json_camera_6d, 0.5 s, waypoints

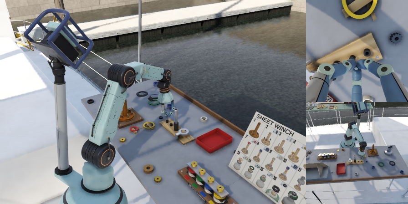R 85 76 1626, 11 91 39, 49 -40 77, 3, tips 0 -10 147, 7 4 146, -9 5 146. Base. Camera 941, -5 -87 -49
{"arm": {"position": [0.085, 0.076, 1.626], "rotation": [-0.862, -0.109, 0.496, 0.495, -0.396, 0.774], "gripper": 0.003, "thumb": [0.000, -0.010, 0.147], "index": [0.007, 0.004, 0.146], "middle": [-0.009, 0.005, 0.146]}, "base": [0.000, 0.000, 0.000]}

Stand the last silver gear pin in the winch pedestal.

{"arm": {"position": [-0.062, 0.016, 1.725], "rotation": [-0.854, -0.104, 0.510, 0.509, -0.365, 0.779], "gripper": 0.000, "thumb": [0.000, -0.004, 0.144], "index": [-0.001, 0.000, 0.142], "middle": [-0.002, 0.001, 0.142]}, "base": [0.000, 0.000, 0.000]}
